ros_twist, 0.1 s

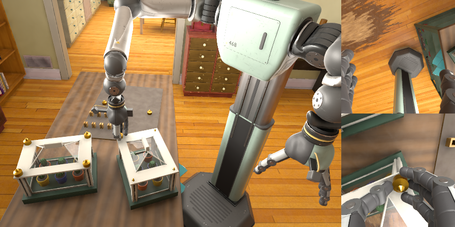R 572 -203 168, -1 -1 -100, -65 -76 2, 21, tips 0 -16 143, 23 11 144, 0 22 147, -23 10 144. L 449 383 377, -1 0 -100, 40 -92 0, 126, tips 0 76 145, 23 -74 147, 0 -74 147, -23 -74 147. Base. Camera 931 440 847, -56 -56 -61, -74 67 6

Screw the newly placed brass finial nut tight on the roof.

right_twist: {linear: {x: 0.007, y: -0.001, z: 0.000}, angular: {x: 0.00, y: 0.00, z: -2.09}}
right_gripper: {position: 0.006}
right_thumb: {thumb_x: 0.000, thumb_y: 0.000, thumb_z: 0.000}
right_index: {index_x: 0.000, index_y: 0.000, index_z: 0.000}
right_middle: {middle_x: 0.000, middle_y: 0.000, middle_z: 0.000}
right_ring: {ring_x: 0.000, ring_y: 0.000, ring_z: 0.000}
left_twist: {linear: {x: 0.000, y: 0.000, z: 0.000}, angular: {x: 0.00, y: 0.00, z: 0.00}}
left_gripper: {position: 0.126}
left_thumb: {thumb_x: 0.000, thumb_y: 0.000, thumb_z: 0.000}
left_index: {index_x: 0.000, index_y: 0.000, index_z: 0.000}
left_middle: {middle_x: 0.000, middle_y: 0.000, middle_z: 0.000}
left_ring: {ring_x: 0.000, ring_y: 0.000, ring_z: 0.000}
cmd_vel: {linear: {x: 0.000, y: 0.000}, angular: {z: 0.00}}
